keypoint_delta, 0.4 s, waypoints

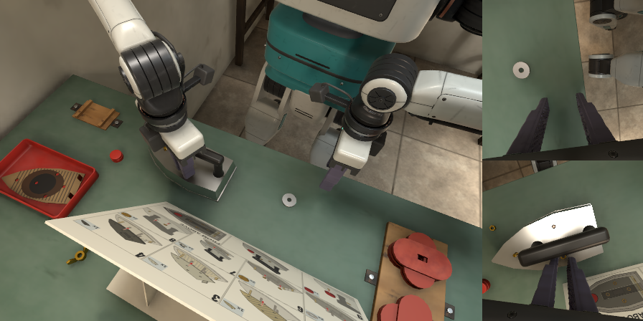R -95 511 290, 3 100 2, 64 0 -77, 15. L 210 527 289, 0 100 0, 41 0 91, 46. Base. Camera 580, 3 86 52, 100 -4 0

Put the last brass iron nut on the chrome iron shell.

R497439509494499504502499497 L500500500 B500500500
